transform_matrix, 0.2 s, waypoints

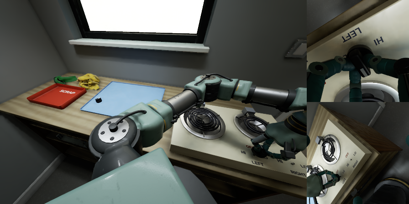R 643 -245 1308, 45 50 -74, -49 -55 -67, 142, tips 0 -82 146, 71 41 146, -71 41 146. L 536 53 1119, 1 0 -100, -76 65 0, 8, tips 0 16 144, 6 -8 143, -6 -8 143. Base. Head 64 40. Camera 65 75 1527, 33 69 -64, 90 -44 -1
right matrix: 0.746 -0.493 0.447 0.643 -0.666 -0.552 0.502 -0.245 -0.001 -0.673 -0.740 1.308; gripper: 0.142; thumb: 0.000 -0.082 0.146; index: 0.071 0.041 0.146; middle: -0.071 0.041 0.146
left matrix: -0.650 -0.760 0.008 0.536 -0.760 0.650 0.004 0.053 -0.008 -0.004 -1.000 1.119; gripper: 0.008; thumb: 0.000 0.016 0.144; index: 0.006 -0.008 0.143; middle: -0.006 -0.008 0.143
base: 0.000 0.000 0.000
head: 1.116 0.698

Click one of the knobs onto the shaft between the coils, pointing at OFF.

right matrix: 0.746 -0.493 0.447 0.643 -0.666 -0.552 0.502 -0.245 -0.001 -0.672 -0.740 1.309
left matrix: -0.644 -0.765 0.015 0.536 -0.765 0.644 0.001 0.054 -0.011 -0.011 -1.000 1.101; gripper: 0.022; thumb: 0.000 -0.018 0.118; index: -0.009 0.020 0.123; middle: 0.005 0.018 0.127
